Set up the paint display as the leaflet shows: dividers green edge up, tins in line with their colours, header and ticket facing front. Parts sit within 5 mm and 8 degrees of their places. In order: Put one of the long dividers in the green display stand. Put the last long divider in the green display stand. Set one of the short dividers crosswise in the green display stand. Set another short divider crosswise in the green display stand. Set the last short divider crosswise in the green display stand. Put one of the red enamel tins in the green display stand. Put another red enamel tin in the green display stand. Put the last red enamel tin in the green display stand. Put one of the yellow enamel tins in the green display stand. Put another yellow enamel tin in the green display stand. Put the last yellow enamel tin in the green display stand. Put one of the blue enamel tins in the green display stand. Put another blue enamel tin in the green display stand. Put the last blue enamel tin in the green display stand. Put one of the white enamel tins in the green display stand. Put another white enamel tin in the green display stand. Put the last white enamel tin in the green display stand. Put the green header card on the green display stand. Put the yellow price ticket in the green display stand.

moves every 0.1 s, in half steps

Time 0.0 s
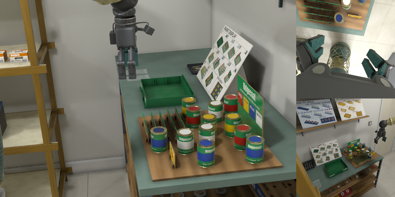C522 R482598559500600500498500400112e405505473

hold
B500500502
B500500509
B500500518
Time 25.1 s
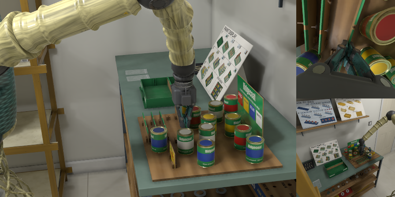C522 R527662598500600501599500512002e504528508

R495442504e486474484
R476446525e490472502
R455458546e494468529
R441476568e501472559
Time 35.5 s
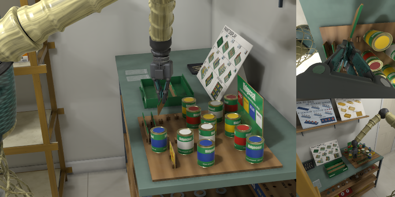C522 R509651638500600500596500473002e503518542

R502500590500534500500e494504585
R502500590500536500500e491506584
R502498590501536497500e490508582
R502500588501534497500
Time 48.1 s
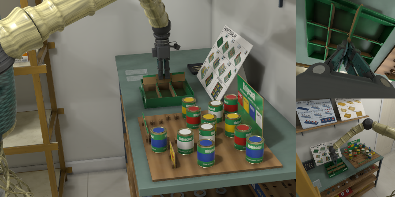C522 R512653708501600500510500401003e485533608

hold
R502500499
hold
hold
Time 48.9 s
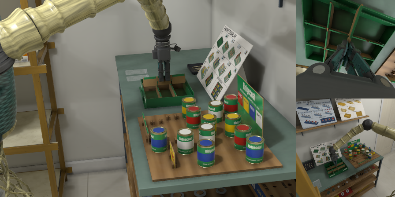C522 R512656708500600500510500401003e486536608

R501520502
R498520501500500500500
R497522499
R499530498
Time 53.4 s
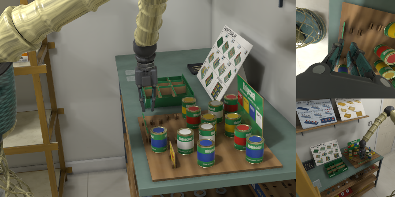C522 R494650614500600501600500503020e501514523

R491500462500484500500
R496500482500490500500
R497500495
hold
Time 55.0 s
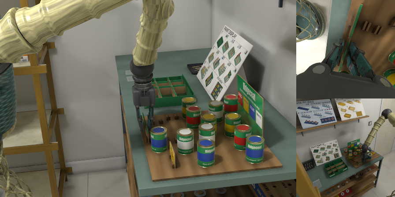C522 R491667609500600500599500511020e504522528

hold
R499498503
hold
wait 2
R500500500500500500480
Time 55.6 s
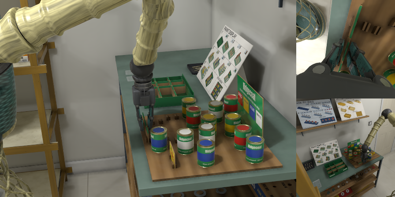C522 R491667609500600500599500511020e504521528

hold
hold
hold
hold
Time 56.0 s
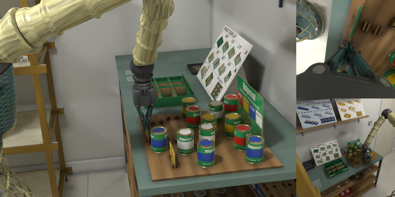C522 R491667609500600500599500511002e504522528

hold
R500482500e496494486
R500464500e490484478
R498448501e485474474
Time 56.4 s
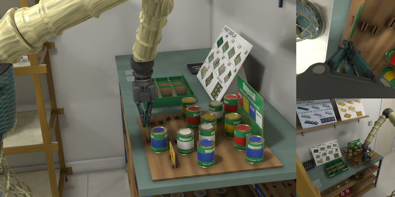C522 R491662609500600500599500511002e503520525

R500444504500504500500e484470476
R506450526500514500500e489474501
R512462549500526500500e494480529
R516478563498534501500e498488552
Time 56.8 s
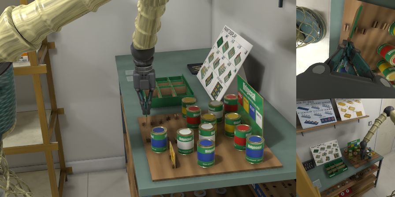C522 R493652616500600500600500498002e501514525

R519488568500536500500e501496557
R519494568500536500500e502500561
R520496566502536499500e500500562
R518500567502538499500e499502563
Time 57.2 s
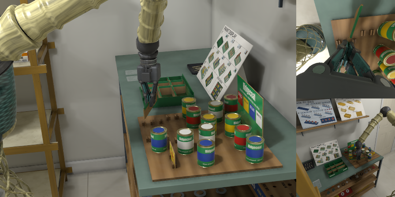C522 R496651628500600500597500474002e501514538

R519500568501538497500e497504563
R519500568499536498500
R518500567500536500500
R518498567502536499500
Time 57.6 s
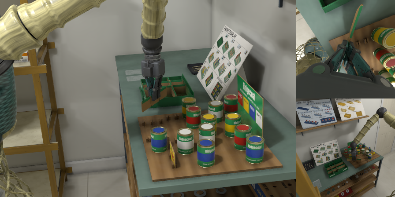C522 R501651645500600500584500445002e500515553

R518500567502536499500e494508558
R519500568502538499500e494512558
R521500568502538499500e492510557
R518500567502536499500e490510558
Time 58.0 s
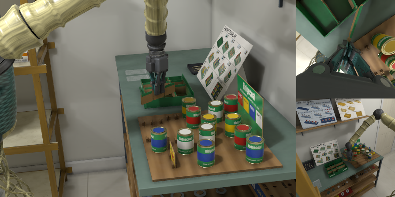C522 R504651658500600500568500427002e499517565

R518498567499536498500e488512559
R520498566499536498500
R518500567502536499500
R519500568502536499500
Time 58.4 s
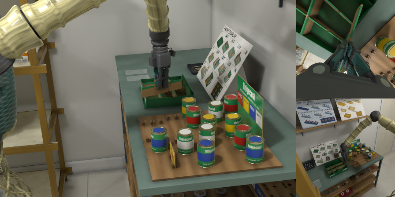C522 R509651674500600500543500409002e496520578

R518500567502538499500e485518558
R518502567501536497500e486522555
R518504562501534497500
R513506551502528499500
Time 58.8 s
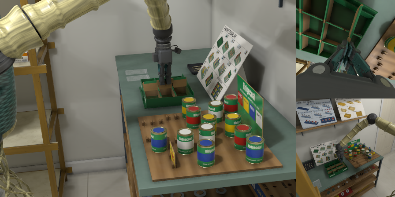C522 R512652686500600500520500402002e492525590

R509508538502520499500
R507504519500510500500
R503500505500504500500
hold
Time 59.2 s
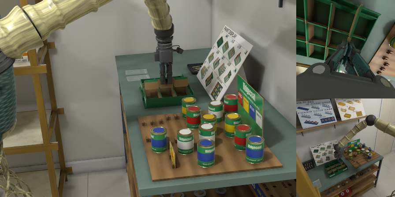C522 R514653691500600500510500401002e491527595

hold
hold
R501512502
R501522502
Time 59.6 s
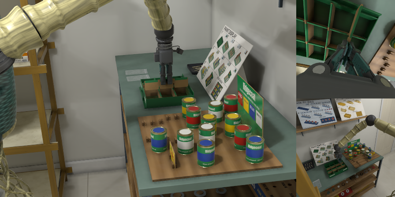C522 R514654691500600500510500401002e491527595

R501524502
R501520502502500499500
R500518500
R499520498
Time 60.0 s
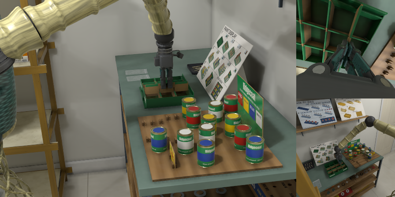C522 R514659692500600501510501401002e491530597

R500530500e506524504
R500540500
R500540500
R500530500
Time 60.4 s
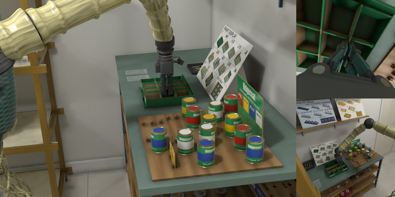C522 R514667692500600501510501401002e492535598

R497518499
hold
hold
hold
R498504501500500500514
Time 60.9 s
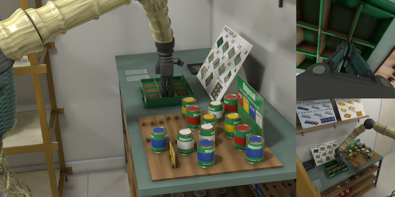C522 R514668691500600501510501401002e492537598

hold
hold
R500500500
hold
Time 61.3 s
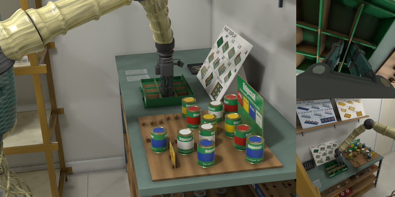C522 R514668692500600501510501401020e492537599

hold
hold
hold
R500476500500500500540
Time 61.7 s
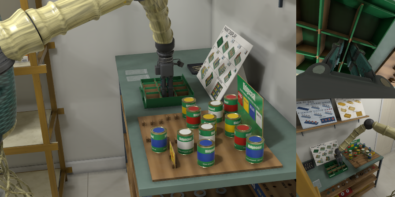C522 R514668691500600501510501401020e492537599

R499454498500500500540
R504432485500502500540e502456471
R507424463500504500535e506446453
R518434434500508500500e509438434
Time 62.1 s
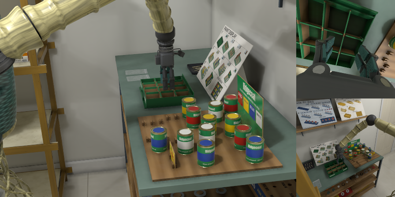C522 R515654686500600501508501400071e492527592

R523456407498510501500e512446423
R526476395498512501500e516458417
R528488391498514501500e517466414
R528496390498514501500e514468416
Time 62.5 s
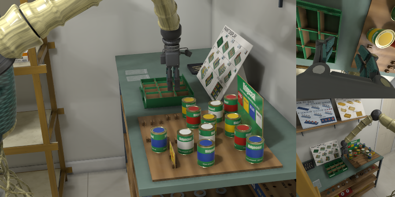C522 R521649664500600501499501400071e496517575

R528496387500514500500e512472417
R528494390500514500500e509474416
R526494391498514501500e507478417
R525496393498512501500e505482418
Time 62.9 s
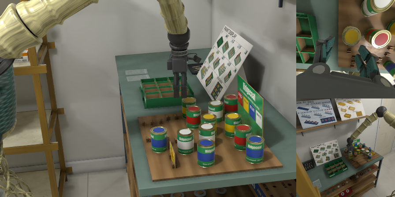C522 R527648643500600501490501400071e498512557

R526496397498512501500e502484420
R524496409498512501500e501486431
R519496423498510501500e499488441
R515496442500508500500e498492454
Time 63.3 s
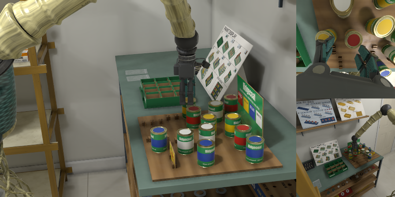C522 R532647622500600501481501402071e498509541

R507498459498506501500e499496470
R504498480
hold
R500500500
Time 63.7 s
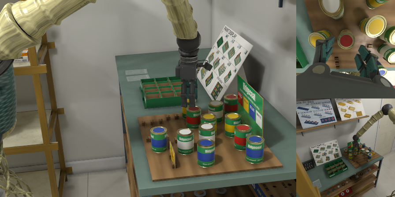C522 R533647618500600501479501402071e498508537

hold
hold
hold
R499522503
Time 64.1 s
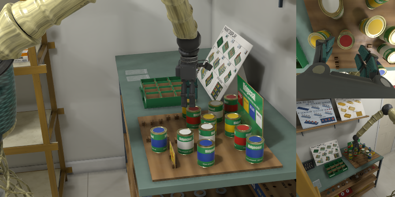C522 R533648618500600501479501402071e498508537

R500544504499500498500
R502550504e511526524
R502542504e511524515
R498524501
